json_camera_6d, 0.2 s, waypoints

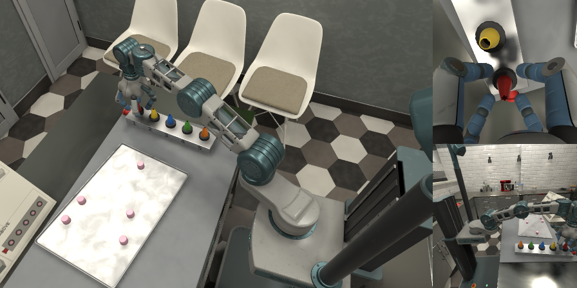R -308 -147 1230, -7 59 80, -99 4 -12, 54, tips 0 -37 157, 36 0 157, 0 36 157, -36 0 157. Base. Camera 993, 5 -60 -79
{"arm": {"position": [-0.308, -0.147, 1.230], "rotation": [0.108, 0.805, -0.584, -0.991, 0.044, -0.124], "gripper": 0.054, "thumb": [0.000, -0.037, 0.157], "index": [0.036, 0.000, 0.157], "middle": [0.000, 0.036, 0.157], "ring": [-0.036, 0.000, 0.157]}, "base": [0.000, 0.000, 0.000]}

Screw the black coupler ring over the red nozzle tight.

{"arm": {"position": [-0.309, -0.147, 1.230], "rotation": [0.561, 0.689, -0.458, -0.824, 0.414, -0.386], "gripper": 0.053, "thumb": [0.000, -0.036, 0.158], "index": [0.036, 0.000, 0.158], "middle": [0.000, 0.035, 0.157], "ring": [-0.036, 0.000, 0.157]}, "base": [0.000, 0.000, 0.000]}
